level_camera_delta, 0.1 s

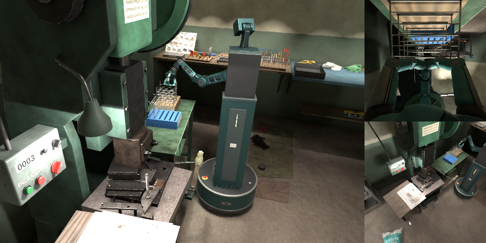R -96 765 2045, -17 50 -85, 80 -44 -41, 0, tips 0 -7 137, 7 4 137, -9 5 137. Base. Camera 1754, 1 47 88, 100 -3 0

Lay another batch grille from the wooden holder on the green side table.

R504468510500501500499t500503497i496498496m506496496 B500500500
